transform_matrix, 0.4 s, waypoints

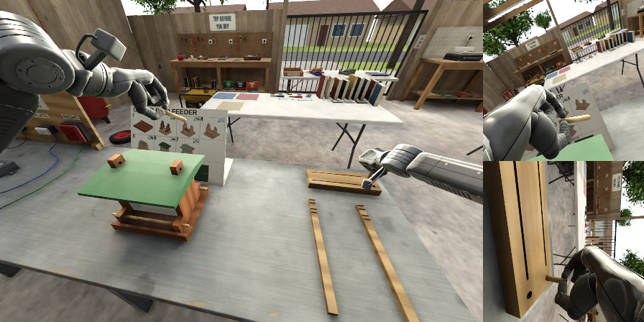R 708 -398 59, 33 -57 -75, 87 49 1, 0, tips 18 35 106, 19 55 108, 6 44 70, -10 40 61, -21 40 55. L 501 277 341, 36 -25 -90, -93 -9 -35, 0, tips 17 -35 107, 19 -55 109, 6 -45 62, -10 -43 56, -22 -42 51. Base. Head 10 31. Camera 132 16 493, 78 15 -60, 17 -98 -2
right matrix: -0.364 0.872 0.327 0.708 0.656 0.489 -0.575 -0.398 -0.661 0.005 -0.750 0.059; gripper: 0.000; thumb: 0.018 0.035 0.106; index: 0.019 0.055 0.108; middle: 0.006 0.044 0.070; ring: -0.010 0.040 0.061; little: -0.021 0.040 0.055
left matrix: -0.004 -0.933 0.361 0.501 -0.964 -0.092 -0.249 0.277 0.265 -0.349 -0.899 0.341; gripper: 0.000; thumb: 0.017 -0.035 0.107; index: 0.019 -0.055 0.109; middle: 0.006 -0.045 0.062; ring: -0.010 -0.043 0.056; little: -0.022 -0.042 0.051
base: 0.000 0.000 0.000
head: 0.174 0.549

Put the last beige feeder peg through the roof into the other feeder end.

right matrix: -0.364 0.872 0.327 0.708 0.656 0.489 -0.575 -0.398 -0.661 0.005 -0.750 0.068; thumb: 0.018 0.037 0.105; index: 0.019 0.052 0.106; middle: 0.006 0.045 0.067; ring: -0.010 0.041 0.059; little: -0.020 0.040 0.054
left thumb: 0.018 -0.042 0.103; index: 0.020 -0.048 0.105; little: -0.021 -0.041 0.052
head: 0.171 0.549
